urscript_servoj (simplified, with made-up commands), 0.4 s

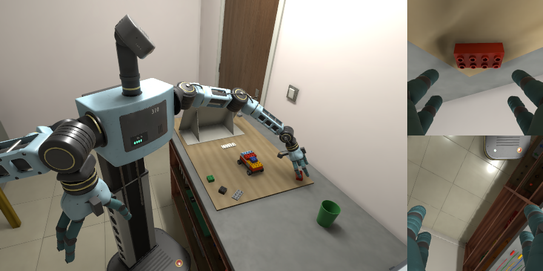R joints 154 79 -128 123 -67 106 133, 350 -320 1253, 0 0 -100, 0 100 0, 112, tips 19 -66 131, 19 66 131, -19 66 131, -19 -66 131. L joints 66 68 -98 51 -78 26 93, 548 639 939, 53 20 -83, -36 93 -1, 85, tips 19 51 131, 19 -51 131, -19 -50 131, -19 51 132. Torso joints 834. Base. Camera 717 -421 1702, -53 66 -53, 76 64 4
right: servoj([2.6942, 1.3796, -2.2335, 2.1467, -1.1661, 1.8416, 2.3264])
right: rq_move(0)
right: set_thumb([0.019, -0.066, 0.131])
right: set_index([0.019, 0.066, 0.131])
right: set_middle([-0.019, 0.066, 0.131])
right: set_ring([-0.019, -0.066, 0.131])
left: servoj([1.1460, 1.1831, -1.7104, 0.8892, -1.3649, 0.4574, 1.6200])
left: rq_move(60)
left: set_thumb([0.019, 0.051, 0.131])
left: set_index([0.019, -0.051, 0.131])
left: set_middle([-0.019, -0.050, 0.131])
left: set_ring([-0.019, 0.051, 0.132])
set_torso([0.834])
set_base([0.000, 0.000, 0.0000])

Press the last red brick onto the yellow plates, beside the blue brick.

left: servoj([1.1355, 1.1557, -1.7248, 0.8513, -1.3918, 0.4134, 1.6838])
left: rq_move(59)
left: set_index([0.019, -0.052, 0.131])
left: set_middle([-0.019, -0.051, 0.131])
set_base([0.000, 0.000, 0.0002])
